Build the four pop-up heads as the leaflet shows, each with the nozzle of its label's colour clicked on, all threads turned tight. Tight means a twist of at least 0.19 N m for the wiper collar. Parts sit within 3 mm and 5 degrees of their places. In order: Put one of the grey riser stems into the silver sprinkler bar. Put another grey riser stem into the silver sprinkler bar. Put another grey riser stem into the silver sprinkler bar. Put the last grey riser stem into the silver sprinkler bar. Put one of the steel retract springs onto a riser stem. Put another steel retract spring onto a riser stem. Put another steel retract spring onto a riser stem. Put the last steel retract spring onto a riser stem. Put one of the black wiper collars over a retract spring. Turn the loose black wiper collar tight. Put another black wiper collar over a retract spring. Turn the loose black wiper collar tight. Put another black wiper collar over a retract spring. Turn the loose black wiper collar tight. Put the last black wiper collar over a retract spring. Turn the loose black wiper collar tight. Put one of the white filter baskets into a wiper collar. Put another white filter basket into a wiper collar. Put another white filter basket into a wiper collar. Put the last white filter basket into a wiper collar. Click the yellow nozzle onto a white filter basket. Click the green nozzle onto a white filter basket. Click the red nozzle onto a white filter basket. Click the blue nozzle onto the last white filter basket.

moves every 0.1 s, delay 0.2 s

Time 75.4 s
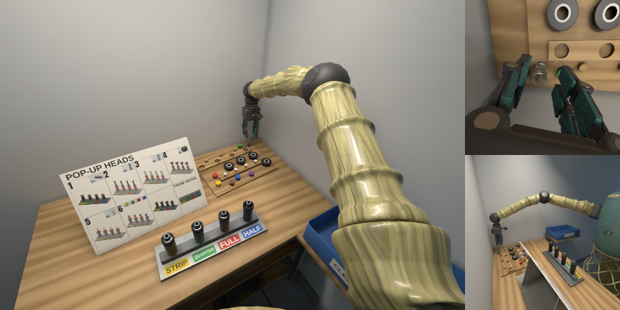C539 R521651486500600500403500474042e558551380

R499512500
R499511500
R500507499
R499503499500500500468
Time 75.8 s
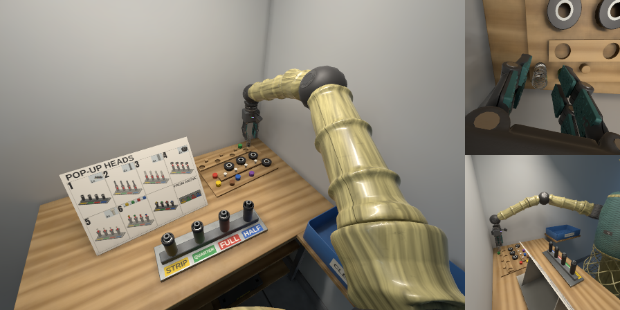C539 R521655486500600500403500474042e557553381

hold
hold
R500500500
R500498500
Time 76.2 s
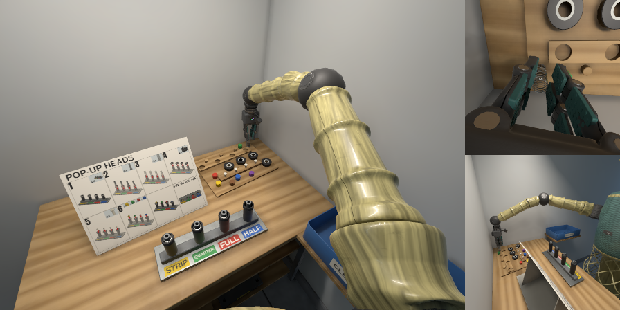C539 R521657487500600500403500474023e557554381

R500488499e505494498
R499475498e506486496
R499459491501499500500e511470492
R497452480500497500500e516457486
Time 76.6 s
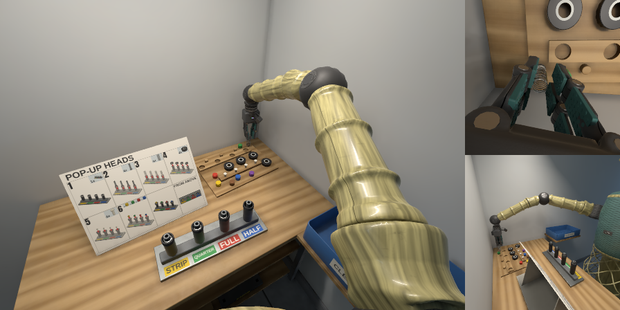C539 R521654486500600500403500474023e558553381

R496459461500496500500e526448480
R494473444499495500500e530447476
R494484435499495500500e530451473
R493487433499494500500e527457473
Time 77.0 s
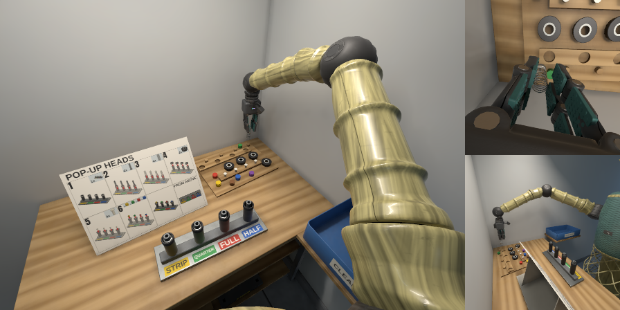C539 R520637474500600501405501470023e565536375

R493488433498494500500e525462473
R493488433498493500500e522465473
R493489433498493500500e520468473
R493489432499493500500e518470473
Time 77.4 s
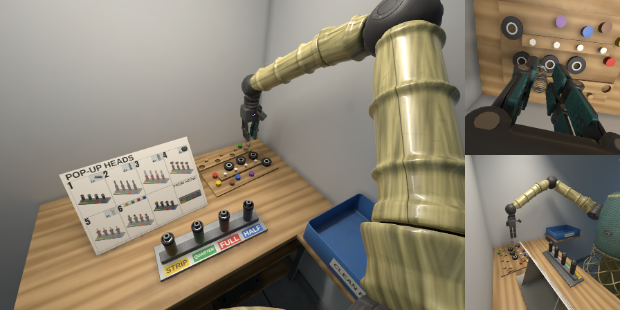C539 R517631446500600501408500462023e577515363

R493488433499493500500e516471472
R493488433498493500500e514473473
R492488433498493500500e512475473
R493489433499494500500e511476472
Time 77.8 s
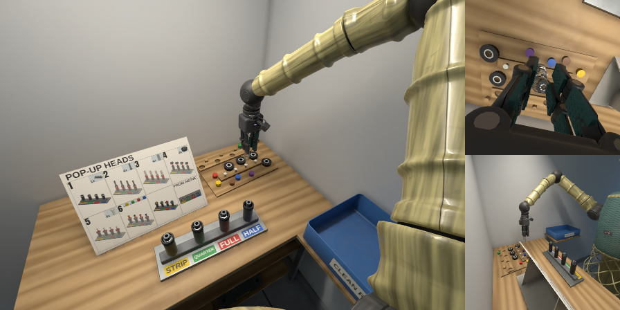C539 R515626417500600501412500452023e585501351

R493488433499494500500e509477472
R493488434499494500500e507478473
R493489439499495499500e505481475
R494492446499496500500
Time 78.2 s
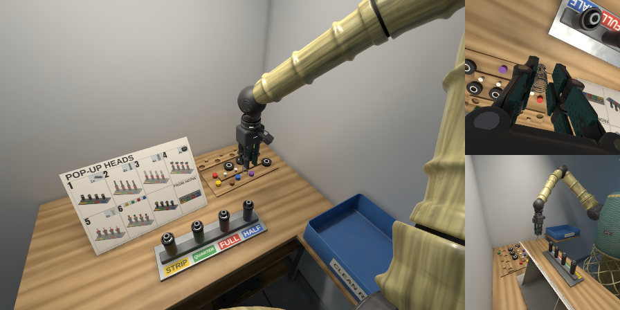C539 R512621389500600501417500444023e590490338

R495497456498497500500
R496502466498498500500
R497508480499498500500
R498511492
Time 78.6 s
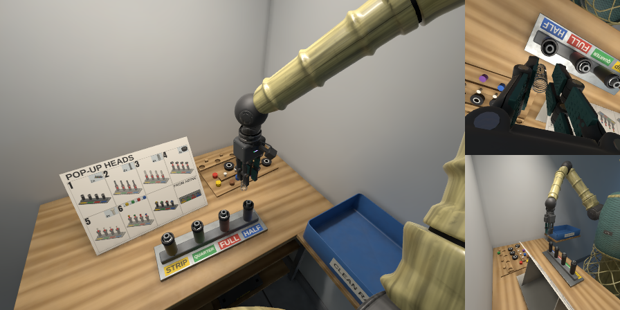C539 R510619369500600501420501440023e591482328

R500507498e499503506
R500502500e502503503
hold
hold
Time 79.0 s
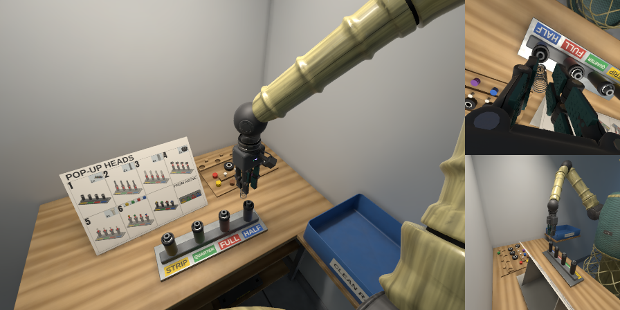C539 R510622364500600500421500439023e589482328

hold
hold
hold
R500500501
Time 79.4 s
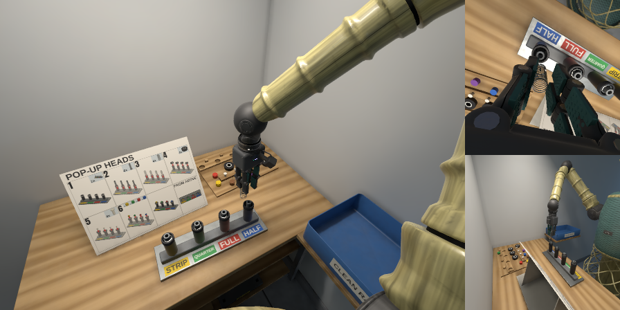C539 R510622364500600500421500439023e590482329

hold
hold
hold
R504500496
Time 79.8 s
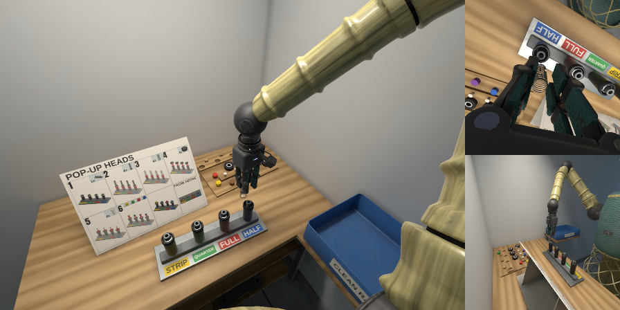C539 R510622364500600500421500439023e590482329

R508501492
R510502491
R510503492
R506503495
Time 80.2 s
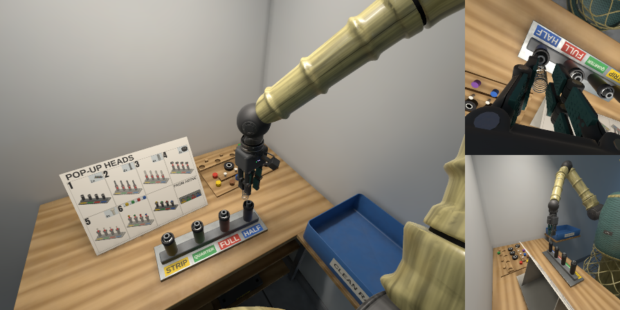C539 R512622363500600500421500439023e591482327

R503504497
R501506499
R500509500
R499514500e493504510
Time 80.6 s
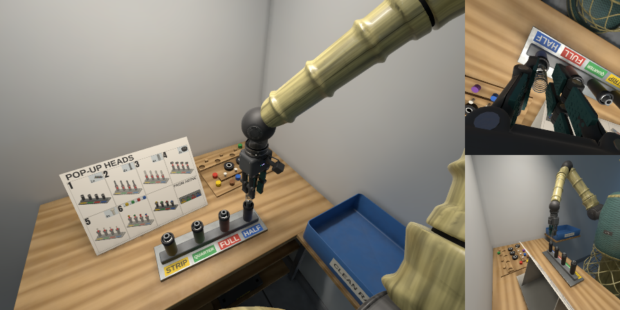C539 R515624360500600500421500439023e592481326

R500520499e489506514
R500527500e482507518
R500532500e476508521
R499528500e478507518
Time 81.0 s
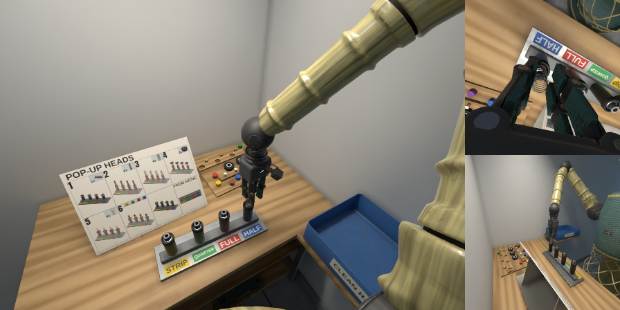C539 R515632360500600500421500439023e588483330

R500519499e484505512
R500511499
R500506499
hold
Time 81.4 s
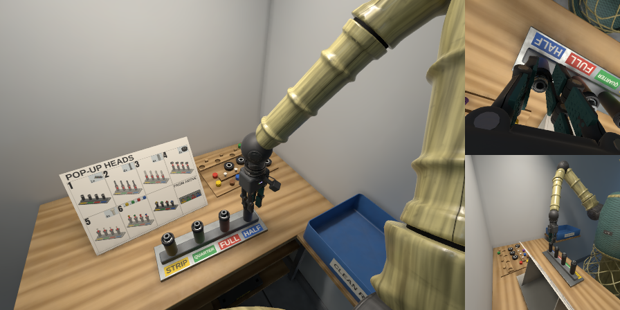C539 R515643360500600500421500439023e580486338

hold
hold
hold
hold
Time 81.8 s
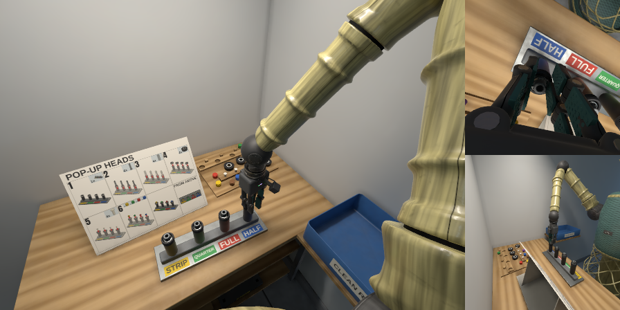C539 R515644360500600500421500439023e578486339

R499500500500500500513
hold
hold
hold
R500493500
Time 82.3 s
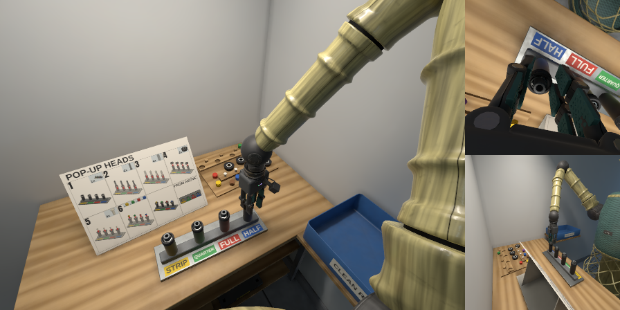C539 R514644360500600500421500439037e578486339

R500481500500501500500
R503473510500506500500e523494484
R508470527500516500500e525497485
R513482544500525500528e515502495
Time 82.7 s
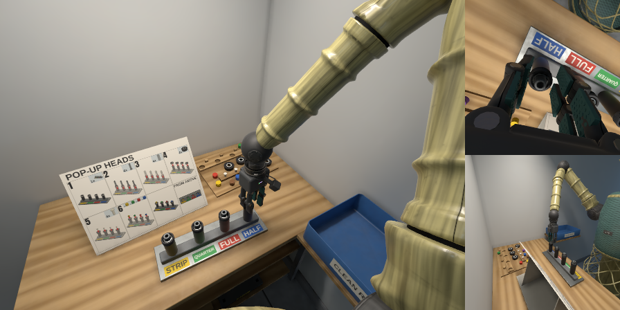C539 R515642360500600500421500439036e581485336

R517503557500531499500e499509511
R519518563500535499500
R519521564500538500500
R520521564501540500500e481517526
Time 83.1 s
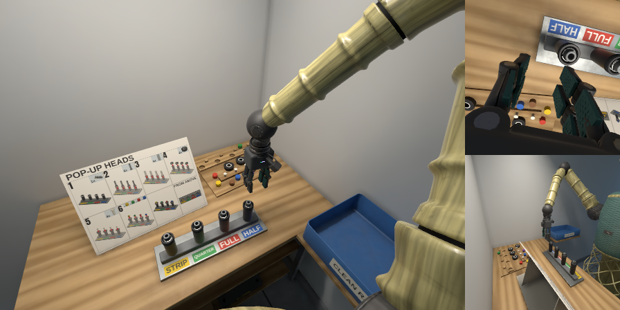C539 R518632374499600500407500463046e587486335

R520521564501541499500e479519527
R519521564501541499500e478522528
R519521564501541499500e478524528
R520521564501540499500e479528528
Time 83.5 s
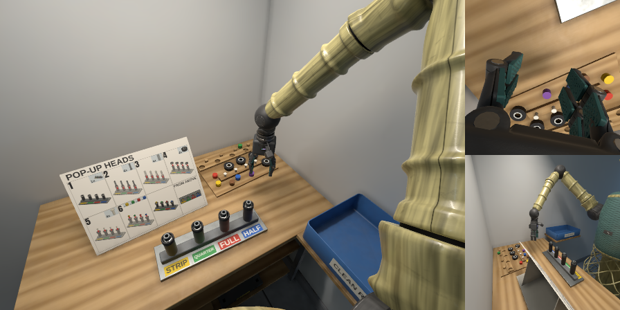C539 R528642405500600499404500527064e580494347

R520521564502537499500e481531528
R519522561502533499500
R517524556502528500500
R512526541502520500500
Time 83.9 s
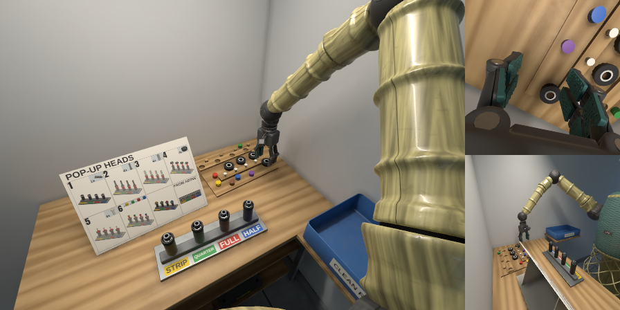C539 R535649430500600498430501572064e572507359

R506525520501511500500
R501518505501505499500
R499508499
hold
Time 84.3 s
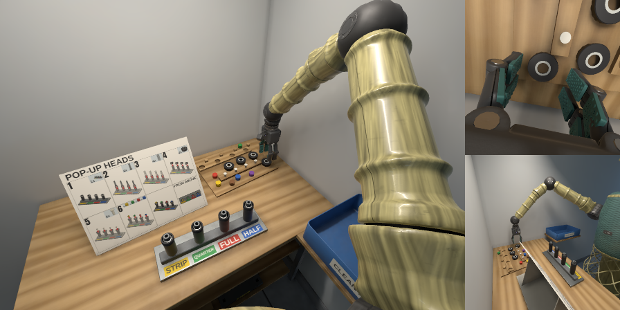C539 R541661450499600499461501592064e567521368

hold
hold
R499505500
R499511499
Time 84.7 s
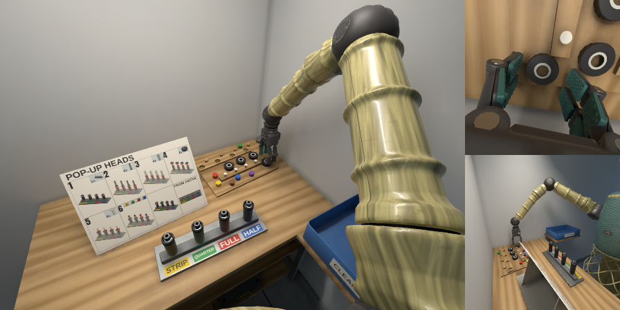C539 R542663451500600500463501593064e566522369

R499517499
R500519499e502514506
R500514500e503510504
R500506500500500500476e501504502
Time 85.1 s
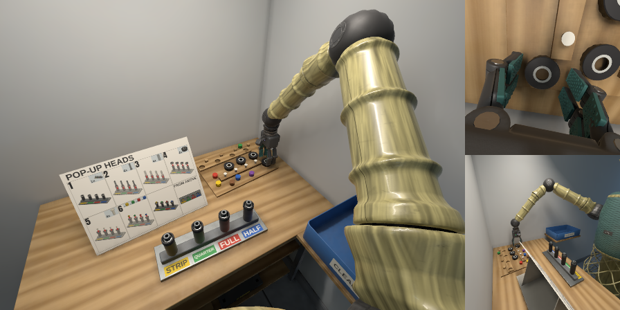C539 R541667451500600500463500593064e565524370

R499501499e500501501
Re501501500
hold
R500497500
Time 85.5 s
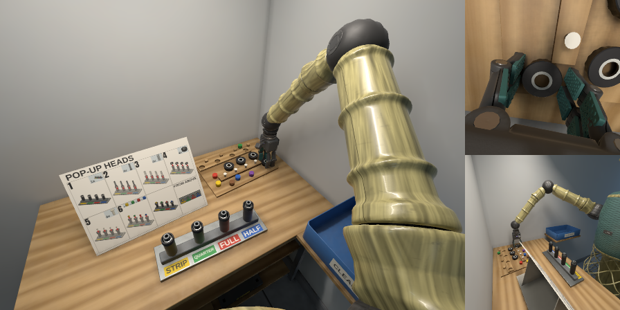C539 R541672451500600499463501593050e566528372

R500488500
R499476498500498500500
R496461490500489500500
R491452480500479500500
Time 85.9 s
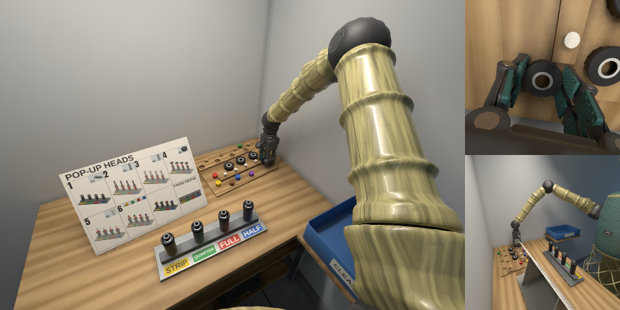C539 R541670450500600500463501593049e566526371

R484459463500469500500
R478472448499461500500e520467475
R475481441499456500500e522473476
R474484440499452500500e521478478
